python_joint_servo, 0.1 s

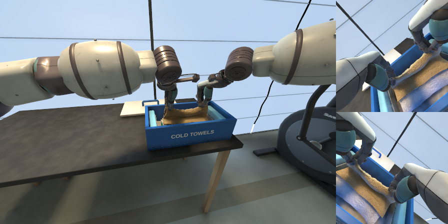R joints -1 120 43 115 78 -49 51, 764 -302 159, 10 -1 -99, 99 12 10, 0, tips 21 56 149, 29 67 153, 6 69 153. L joints 139 21 -88 104 61 -82 74, 771 -129 160, 11 0 -99, -98 19 -11, 0, tips 23 -53 151, 31 -73 154, 5 -71 153. Torso joints 254. Base. Head -11 29. Camera 275 -18 408, 86 -17 -48, -20 -98 0
right.servo_j([-0.017, 2.100, 0.743, 2.012, 1.359, -0.856, 0.895])
right.gripper.move(0.000)
right.move_thumb(0.021, 0.056, 0.149)
right.move_index(0.029, 0.067, 0.153)
right.move_middle(0.006, 0.069, 0.153)
left.servo_j([2.429, 0.363, -1.535, 1.814, 1.057, -1.426, 1.299])
left.gripper.move(0.000)
left.move_thumb(0.023, -0.053, 0.151)
left.move_index(0.031, -0.073, 0.154)
left.move_middle(0.005, -0.071, 0.153)
torso.move(0.254)
base.move(0.000, 0.000, 0.000)
head.move(-0.200, 0.499)

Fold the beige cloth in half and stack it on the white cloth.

right.servo_j([-0.044, 2.100, 0.736, 2.015, 1.279, -0.817, 0.946])
right.move_thumb(0.025, 0.077, 0.140)
right.move_index(0.029, 0.050, 0.146)
right.move_middle(0.007, 0.063, 0.150)
left.servo_j([2.414, 0.364, -1.557, 1.819, 0.994, -1.405, 1.314])
left.move_thumb(0.025, -0.078, 0.139)
left.move_index(0.029, -0.052, 0.146)
left.move_middle(0.006, -0.064, 0.150)
head.move(-0.201, 0.499)
